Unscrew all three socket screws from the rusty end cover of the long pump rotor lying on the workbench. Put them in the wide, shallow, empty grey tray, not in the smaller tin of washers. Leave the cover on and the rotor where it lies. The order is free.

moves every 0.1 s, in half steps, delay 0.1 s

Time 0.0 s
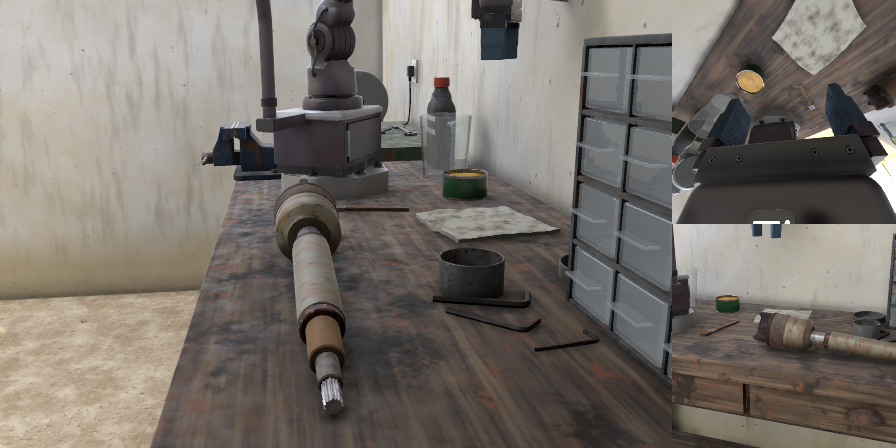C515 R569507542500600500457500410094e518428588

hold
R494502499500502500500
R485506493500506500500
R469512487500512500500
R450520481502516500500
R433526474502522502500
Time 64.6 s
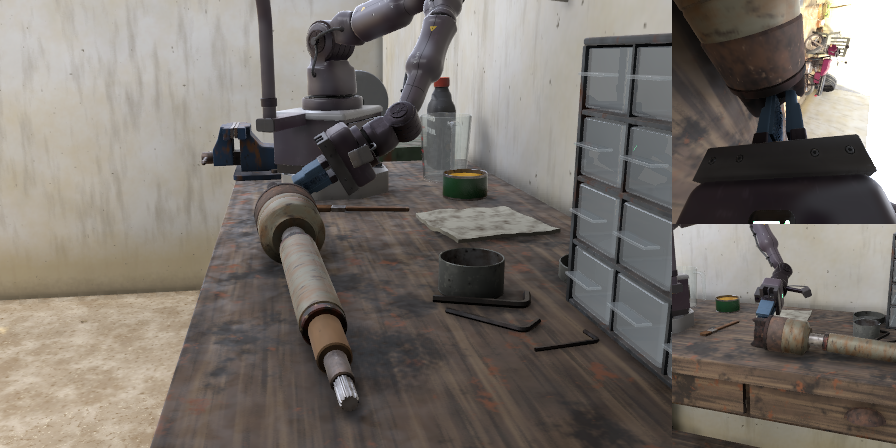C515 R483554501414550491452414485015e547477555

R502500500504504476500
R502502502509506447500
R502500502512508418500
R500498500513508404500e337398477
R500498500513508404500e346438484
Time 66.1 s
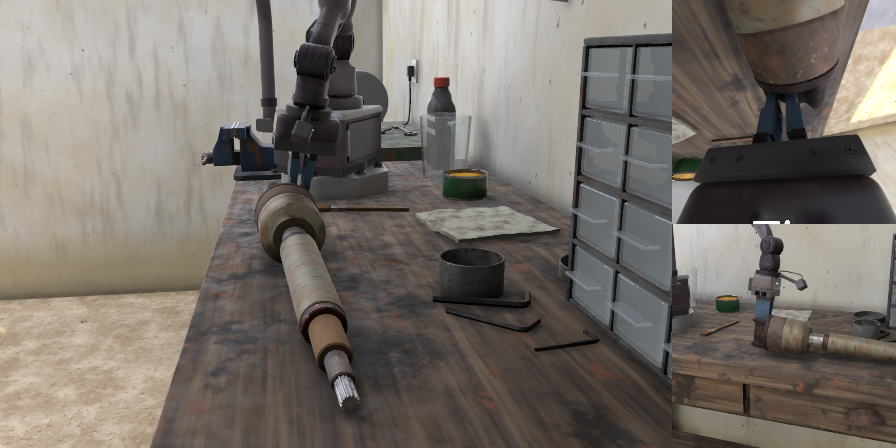C515 R483554501468595504407469483009e517454549

R500504502485492602500e659592523
R498502502486490604500e656632532
R500500500491494573500e597608523
R500500500497498530500e531546507
hold
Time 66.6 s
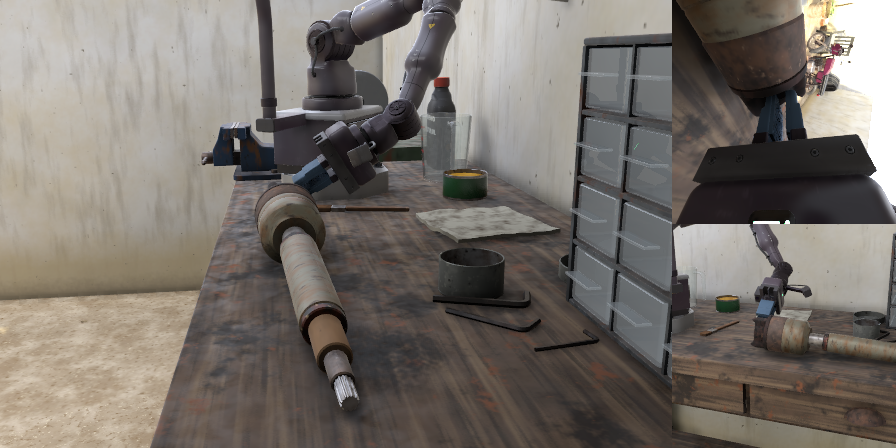C515 R483554501414550491451414485009e546476555

hold
R500500500503502486510
R500500500505504467508
R500502502510506439500
R502500504514508412500e351384474
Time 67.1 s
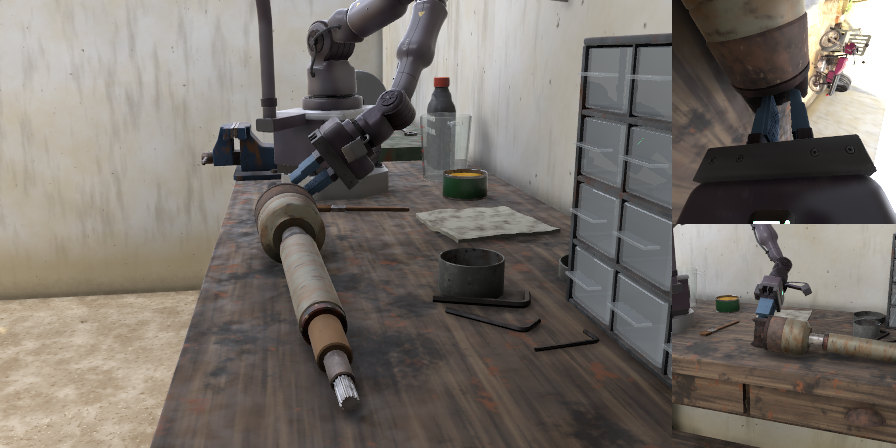C515 R483554501424565494437424484017e542471553

R502498500515508402500e335406479
R500498498513508406500e352448486
R500498498509506427500e395480490
R502500498505504451500e439498492
R502502500502502476500e473504494
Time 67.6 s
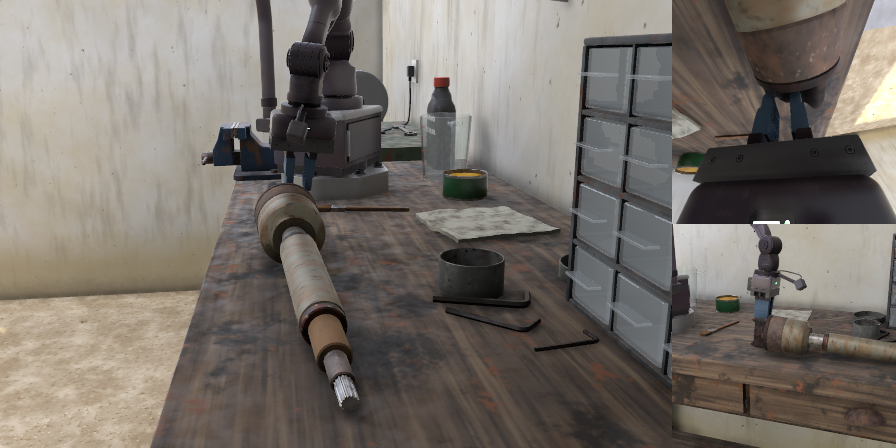C515 R483554501495600508401497485017e503452547

R500502500
hold
hold
R500502500498498520483
R498502502496496543500
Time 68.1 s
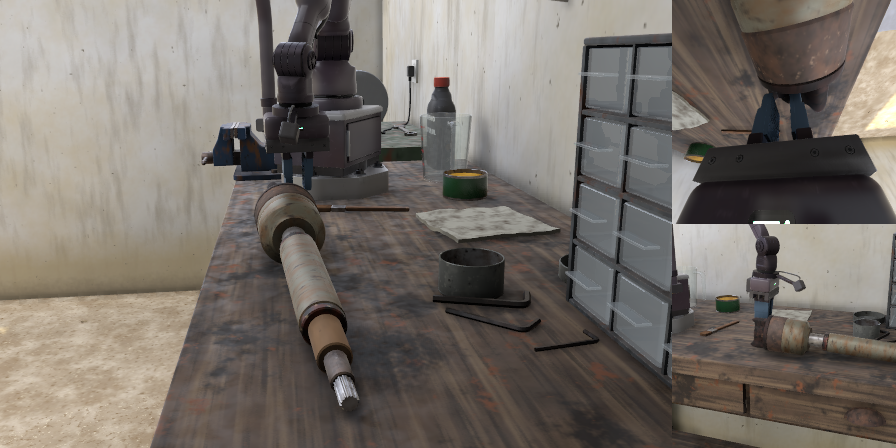C515 R483554501493599507401494484010e505452547

R498502502492494569500e614524511
R498502502488492591500e638550517
R500504502487492602500e659594523
R498502502486492604500e655634530
R498500500489492575500e597608525
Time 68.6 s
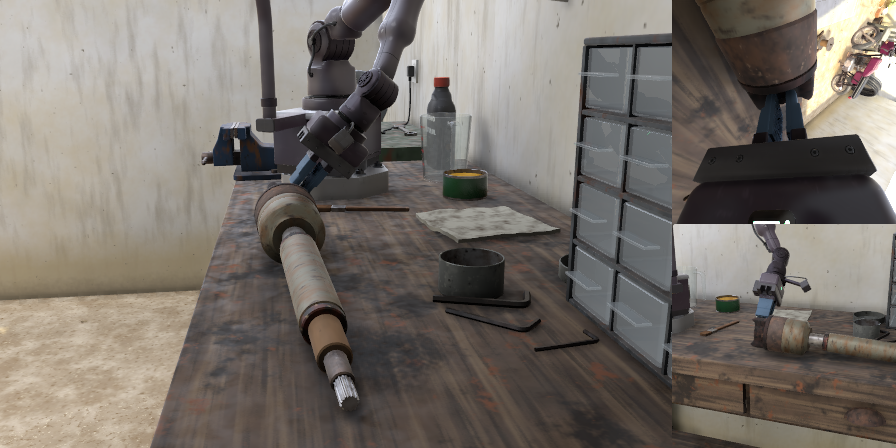C515 R483554501428569495433428484009e534463552

R498500500497496532500
R498500500
hold
R500500500500500500510
R500500500503502490508
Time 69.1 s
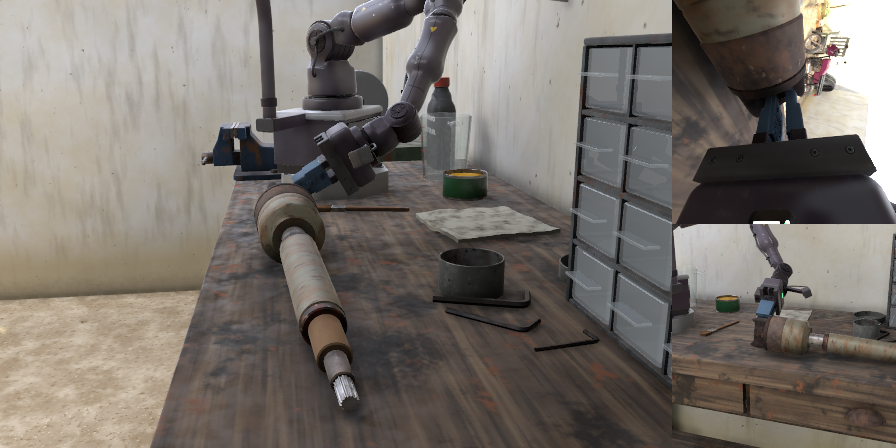C515 R483554501414549491452413485009e547477555

R502500500506504473500
R502500502509506447500
R502500502512508418500
R500500500513508404500e337398477
R500498498513508404500e348436484
